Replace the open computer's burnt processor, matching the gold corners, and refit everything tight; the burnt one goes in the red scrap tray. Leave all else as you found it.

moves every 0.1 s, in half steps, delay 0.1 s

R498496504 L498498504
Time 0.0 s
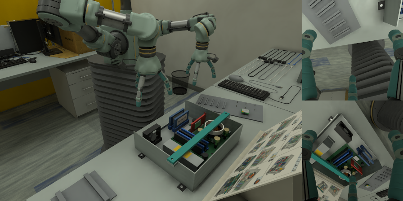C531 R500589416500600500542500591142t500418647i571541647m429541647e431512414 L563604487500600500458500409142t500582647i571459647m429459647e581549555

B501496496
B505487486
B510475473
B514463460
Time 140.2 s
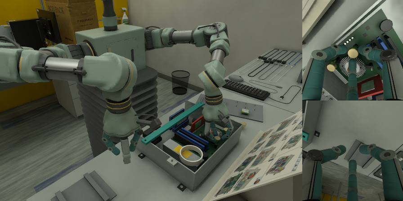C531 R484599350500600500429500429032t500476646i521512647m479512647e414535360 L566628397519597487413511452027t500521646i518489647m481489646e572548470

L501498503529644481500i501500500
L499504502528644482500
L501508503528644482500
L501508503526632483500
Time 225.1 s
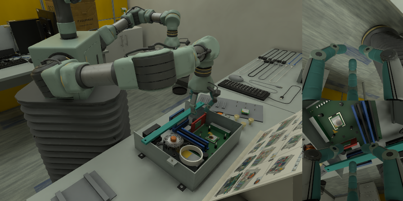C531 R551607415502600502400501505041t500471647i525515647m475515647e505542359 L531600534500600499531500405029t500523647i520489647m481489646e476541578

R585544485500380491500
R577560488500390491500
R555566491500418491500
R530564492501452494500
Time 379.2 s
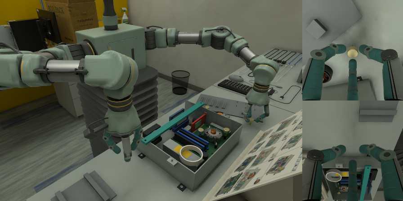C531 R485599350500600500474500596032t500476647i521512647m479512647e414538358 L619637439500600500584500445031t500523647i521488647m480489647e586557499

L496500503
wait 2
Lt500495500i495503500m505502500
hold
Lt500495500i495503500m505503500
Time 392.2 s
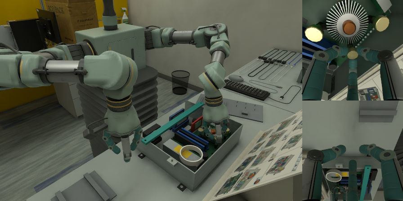C531 R484599350500600500474500596032t500476647i521512647m479512647e414538358 L566629397518597487594487533019t500518647i514490646m485492646e572549470

L501496503527644480500t500484491i482513488m520509489
L503496504527644480500
L503496504527644480500i482513488m519508490
L503496504527644480500
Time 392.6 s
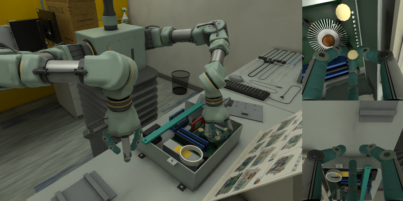C531 R484599350500600500474500596032t500476647i521512647m479512647e414538358 L566629397518598487583478449018t500518647i515490646m486493645e571546469

L503496504526644477500
L503496504526644477500t500483491i482514488m518506492
L503496504526644479500
L504496502527644480500
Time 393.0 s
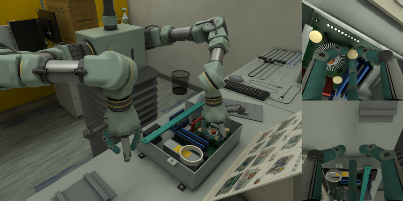C531 R484599350500600500474500596032t500476647i521512647m479512647e414538358 L565629397518597487512485402018t500518646i516491647m487493644e569543468

L504498502527644480500i480514487m516507493e484484486
L504498502526644477500
L504498502526646477500i479514486
L504498502526646479500
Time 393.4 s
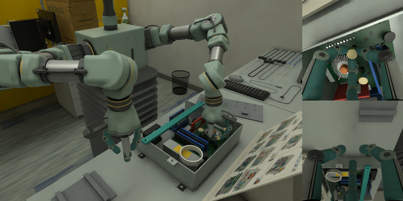C531 R484598350500600500473500596032t500476647i521512647m479512647e414538358 L565629397518598487432503427018t500516646i516491647m487491644e568539467

L504498502527644480500
L504498502527644480500t500486494i478515485m516510492
L504498502526644479500
L504498502526646479500
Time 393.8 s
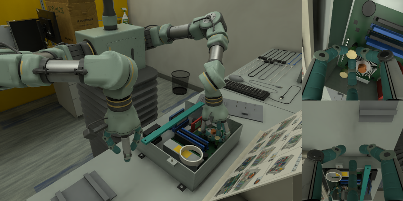C531 R484599350500600500474500596032t500476647i521512647m479512647e414538358 L565629398518598488402519505018t500516645i516490647m486491646e566538466

L502498501526646479500m518510490
L502500501527644480500
L502500501527644480500
L502500501526636479500m520509488
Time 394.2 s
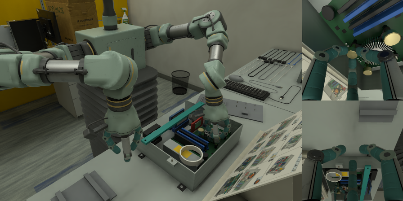C531 R485599350500600500473500596032t500476647i521512647m479512647e414538358 L566629398518598487443521580018t500516645i515490647m485491647e566536466

L502500501516598485500
L502500501509552491500
hold
hold
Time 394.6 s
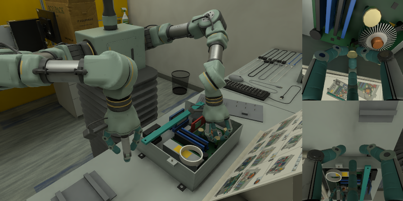C531 R484599350500600500474500596032t500476647i521512647m479512647e414538358 L566629397518597487494514599018t500517646i515491646m485491647e565536466

hold
L501498503500500500500
hold
hold
hold
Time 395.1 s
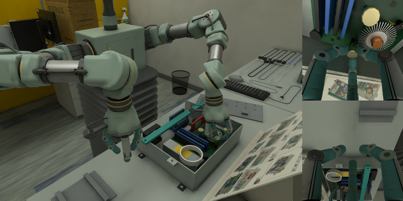C531 R484599350500600500474500596032t500476647i521512647m479512647e414538358 L566628397518598488495513599018t500517646i515491646m485492647e565536466

Lt500487494i483512489m517507490
Lt500495498i493505497m508503497
Lt500501500i501500500m499500500
Lt500502500i501499500m498499500
Lt500503500i502499500m497499500
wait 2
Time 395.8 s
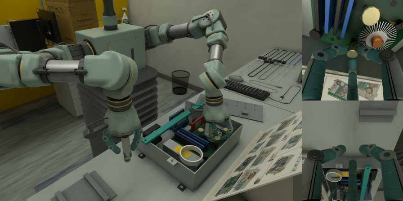C531 R485599350500600500473500596032t500476647i521512647m479512647e414538358 L566629397519597488495514599024t500520646i518489647m483491647e565536466

hold
L498498504498496499500t500499500
L498494504491462505500e511518505
L498490504484418510500
L501488503477382516500m499499500
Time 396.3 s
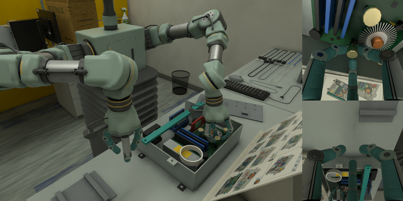C531 R484599350500600500474500596032t500476647i521512647m479512647e414538358 L566629397519597487489515598025t500520646i518489647m482490647e565536466

L501488503474364518500t500501500
L499490502471358519500
L499494502471356519500
L499496502472356518500
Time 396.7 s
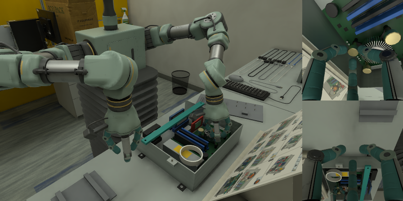C531 R485599350500600500474500596032t500476647i521512647m479512647e414538358 L566627397519597487424523561026t500521646i518489647m481489647e567538467

L499498502472356518500
L501498503471356519500
L500498504471356519500
L500498504471356519500
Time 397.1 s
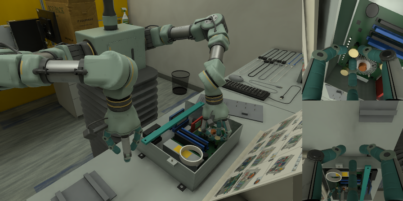C531 R484599350500600500474500596032t500476647i521512647m479512647e414538358 L566627397519597487404516479026t500521646i518490647m481489647e568540468

L500498504473356520500i501500500
L499498502473356520500
L499496502473356520500t500501500
L498498504471356519500
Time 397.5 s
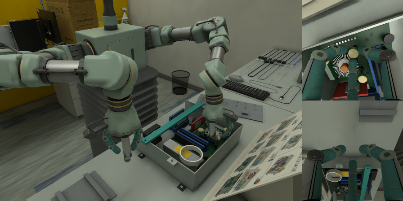C531 R485599350500600500474500596032t500476647i521512647m479512647e414538358 L566627397519597487453497412026t500521646i518490647m481489647e570543469

L500498504472356518500
L500498504472356518500
L499498502473356520500
L499498502471356519500
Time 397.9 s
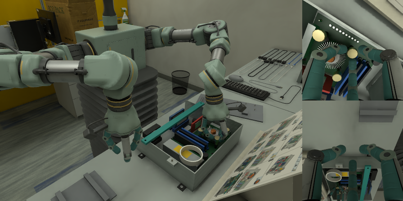C531 R485599350500600500474500596032t500476647i521512647m479512647e414538358 L566627397519597487537481409027t500522646i519490647m481489647e572546470

L499496502471356519500
L500498504471356519500
L500496504473356520500
L500500504473356520500
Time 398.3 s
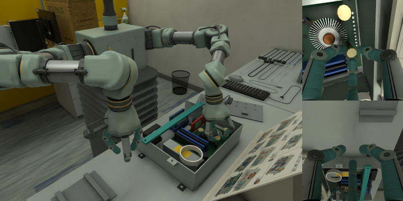C531 R485599350500600500474500596032t500476647i521512647m479512647e414538358 L566627397519597487594478473027t500522646i519490647m481489647e573551471

L501502503473356520500
L499508502473356520500
L499510502474356518500
L499508502478390514500
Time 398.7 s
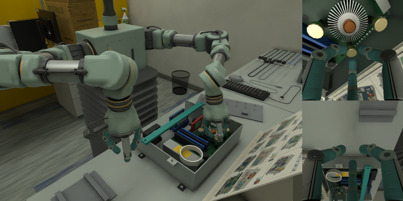C531 R485599350500600500474500596032t500476647i521512647m479512647e414538358 L566628397518597487582492556027t500522646i519490647m481489647e574557472

L500504504488436507500
hold
Lm498500500
hold
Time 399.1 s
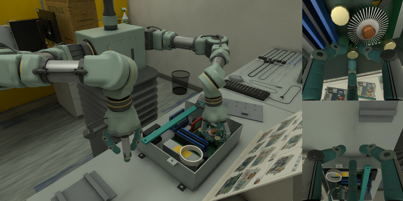C531 R484599350500600500474500596032t500476647i521512647m479512647e414538358 L566629397519597487546503589026t500522646i519490647m483489647e575561472

Lt500499500i498501500m500502500
Lt500496500i495502500m503503500
hold
Lt500496500i499500500m499500500
hold
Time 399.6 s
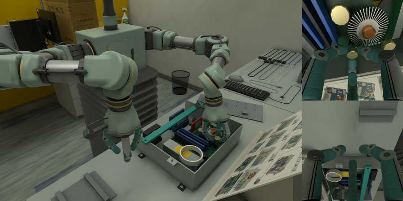C531 R484599350500600500474500596032t500476647i521512647m479512647e414538358 L566629397519597487546503589022t500518647i517490647m483490647e575561472

Lt500496498i492505496m507505496
Lt500490495i484509491m516510492
Lt500487494i480511489m519512490
L499496502t500488494i482510490m517510491
L499496502506534496500t500490495i484508492m514508492
L501496503514580489500
L501496503521620483500
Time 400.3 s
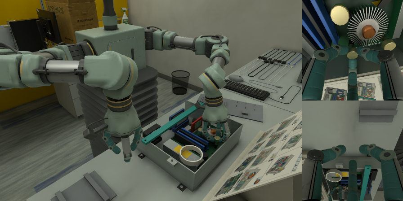C531 R485599350500600500474500596032t500476647i521512647m479512647e414538358 L566629397519597487549502587019t500517646i516491646m485492646e575561472

L501496503525638481500i484509492m516507492
L501496503527642480500t500488494i483511490m518508490
L501496503527644480500t500486493i481513489m520508489
L501496503527644480500m521508489
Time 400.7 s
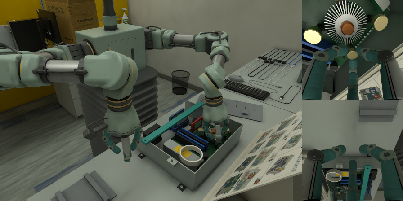C531 R484599350500600500474500596032t500476647i521512647m479512647e414538358 L566629397519597487595486529019t500517646i515490646m485493646e574556472

L500496504527644480500i482514489m520507490
L500496504527644480500t500485492i481515488m521507489
L500498504528644478500
L500498504528644478500m520506490
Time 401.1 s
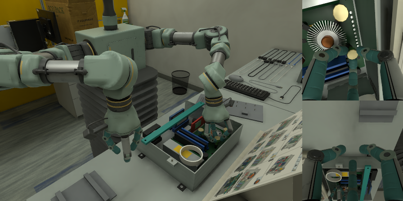C531 R484599350500600500474500596032t500476647i521512647m479512647e414538358 L566629397518597487580477445018t500517646i515490647m485493645e573551471

L503498504528644478500i480515487m519506491
L503498504527644480500
L503498504527644480500
L505498504527644480500i479515485m518506492
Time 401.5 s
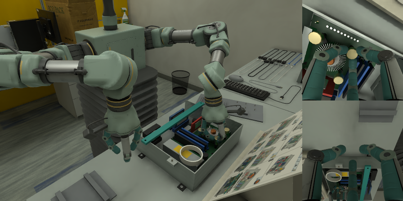C531 R484599350500600500474500596032t500476647i521512647m479512647e414538358 L565629397518597487507485401018t500517646i516491647m487493644e571547469

L504498502528644478500
L504498502528644478500
L504498502526644479500
L504498502526644479500
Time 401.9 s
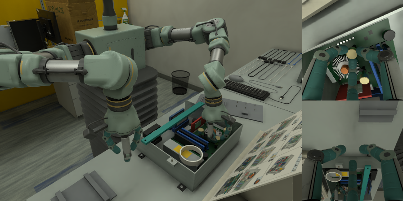C531 R484599350500600500473500596032t500476647i521512647m479512647e414538358 L565629397518598487429504430018t500516645i516491648m487492645e570543468

L504498502527644480500
L504498502527644480500
L504500502527644480500t500488494i478516484m520507490
L502500501526646479500
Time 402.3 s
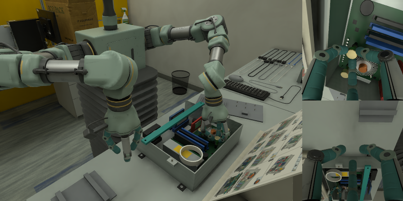C531 R484599350500600500473500596032t500476647i521512647m479512647e414538358 L565629398518598488402519509018t500515645i516491648m486491646e568541467

L502500501526646479500
L502500501526646479500
L502500501527642480500t500488495i479515486
L500500500521610483500
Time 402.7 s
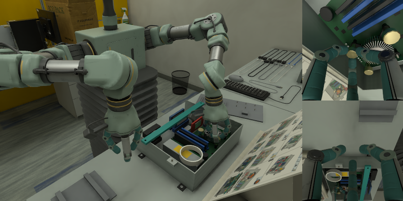C531 R485599350500600500473500596032t500476647i521512647m479512647e414538358 L566629398518597487447521582018t500516644i516491647m486491647e567539467

L500500500511564490500
hold
hold
hold
